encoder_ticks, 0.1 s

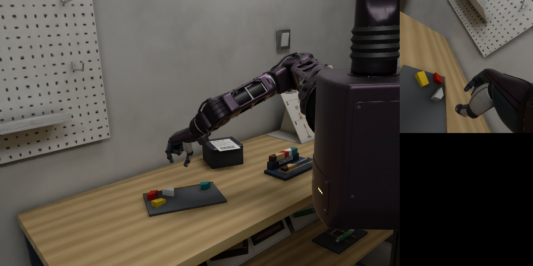R joints 29 96 -48 124 32 -52 70, 428 -415 107, 15 -20 -97, 95 -24 20, 19, tips 12 17 104, 13 62 105, 5 36 62, -8 34 56, -18 33 50. Torso joints 659. Base. Camera 239 552 481, 12 -95 -28, -99 -11 -5
2379,3140,1501,3462,2407,1455,2842,19,12,17,104,13,62,105,5,36,62,-8,34,56,-18,33,50,659,0,0,2048

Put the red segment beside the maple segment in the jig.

2464,2916,1571,3317,2538,1290,2554,19,12,17,104,13,62,105,5,36,62,-8,34,56,-18,33,50,660,0,0,2048
